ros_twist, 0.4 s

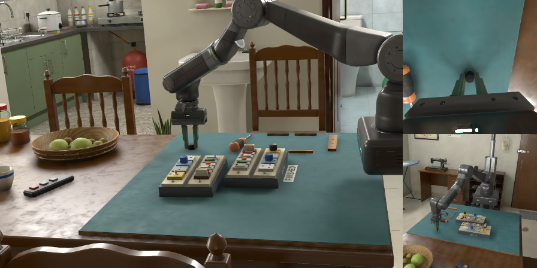R 695 -319 28, 0 0 -100, 100 -1 0, 21. Base. Camera 270 1503 573, 20 -94 -26, -98 -19 -7

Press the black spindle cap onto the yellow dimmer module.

twist: {linear: {x: -0.002, y: 0.024, z: 0.036}, angular: {x: 0.00, y: 0.00, z: 0.00}}
gripper: {position: 0.000}
cmd_vel: {linear: {x: 0.000, y: 0.000}, angular: {z: 0.000}}
